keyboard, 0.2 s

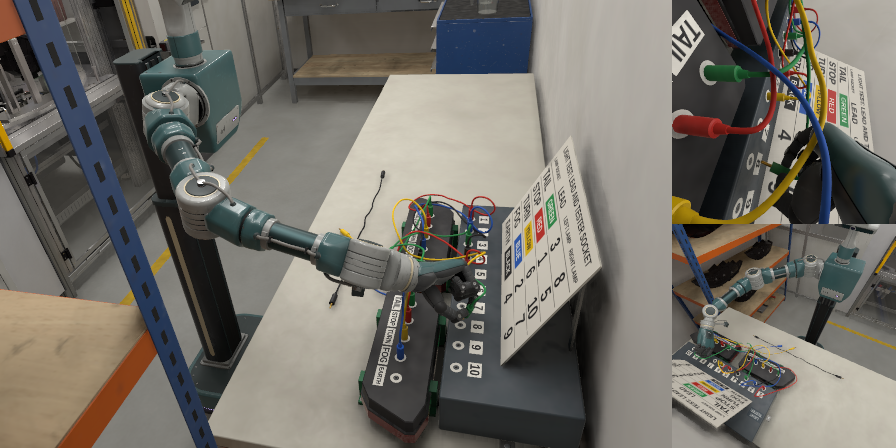R 178 663 678, 62 63 -46, 64 -8 76, 0, tips 18 36 106, 19 58 108, 6 45 62, -10 44 55, -22 42 50. Base. Camera 788, -5 55 83, 100 10 0

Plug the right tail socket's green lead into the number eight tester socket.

> a2 f2 k2 q1 x1
